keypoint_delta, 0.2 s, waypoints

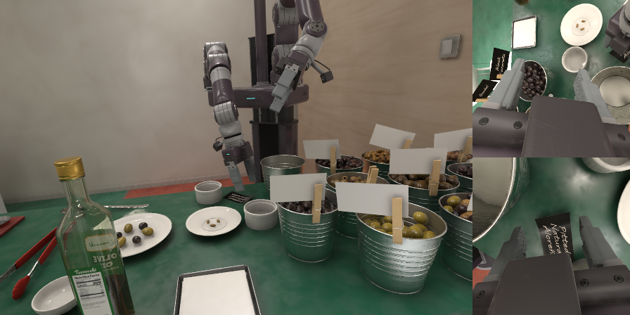R 10 314 757, 21 97 -14, -56 1 -83, 71. L 102 60 681, -53 72 -44, 2 53 85, 67. Camera 376, -2 29 96, 100 7 0

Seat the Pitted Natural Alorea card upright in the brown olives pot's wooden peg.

R500500500500500500500500500 L501495506513508505492504509
